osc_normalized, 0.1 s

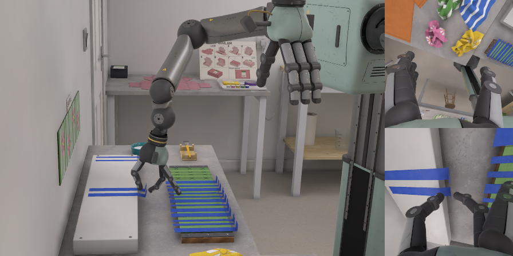R 576 -258 71, 21 -6 -98, -93 30 -22, 18, tips 0 -19 145, 23 100 131, 0 17 147, -23 103 129. L 548 424 527, 0 0 -100, 0 -100 0, 126, tips 0 76 145, 23 -74 147, 0 -74 147, -23 -74 147. Base. Camera 1093 1246 720, -39 -88 -27, -92 40 3

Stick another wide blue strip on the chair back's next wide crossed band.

[0.005, -0.001, -0.015, 0.000, 0.000, 0.000, 0.87, 0.000, 0.000, 0.000, 0.000, 0.000, 0.000, 0.000, -0.008, 0.000, 0.000, 0.000, 0.000, 0.000, 0.000, 0.000, 0.000, 0.000, 0.000, -1.00, 0.000, 0.000, 0.000, 0.000, 0.000, 0.000, 0.000, 0.000, 0.000, 0.000, 0.000, 0.000, 0.000, 0.000, 0.000]
